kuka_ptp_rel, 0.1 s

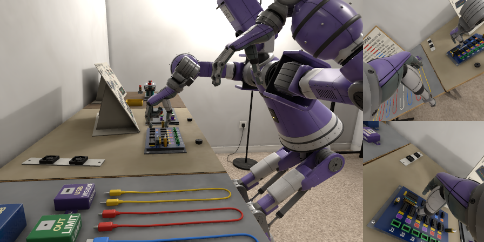R joints 129 0 -88 87 -124 90 -93, 550 138 80, 0 0 -100, 100 -1 0, 25, tips 15 19 124, 16 75 125, 6 44 74, -10 40 66. L joints 147 97 -61 127 100 -100 32, 348 368 259, 0 0 -100, -100 0 0, 96, tips 15 12 123, 21 -106 124, 4 -106 125, -13 -107 122. Torso joints 280. Base. Camera 565 965 317, -11 -96 -26, -99 12 1

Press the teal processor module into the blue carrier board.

R: PTP_REL {A1 -0.45, A2 -0.24, A3 -0.43, A4 -0.28, A5 -0.42, A6 -0.38, A7 0.21}
R: GRIP(18.5)
R: SET_thumb({thumb_x 0.0, thumb_y 6.0, thumb_z -1.0})
R: SET_index({index_x 0.1, index_y -7.9, index_z -0.9})
R: SET_middle({middle_x 0.0, middle_y -0.1, middle_z -2.0})
R: SET_ring({ring_x 0.0, ring_y -0.1, ring_z -1.8})
L: PTP_REL {A1 -0.01, A2 0.06, A3 -0.02, A4 -0.03, A5 0.00, A6 0.03, A7 -0.08}
